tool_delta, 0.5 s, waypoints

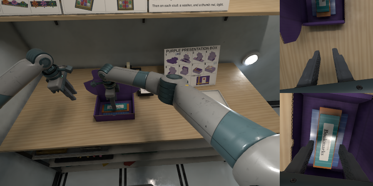R -161 695 509, 0 100 0, -7 0 100, 61. L -365 569 470, 10 99 11, 16 9 -98, 30. Base. Camera 1576, 0 76 65, 100 0 0

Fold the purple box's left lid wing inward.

R444510299500537500500 L543420474490487509500 B500500500
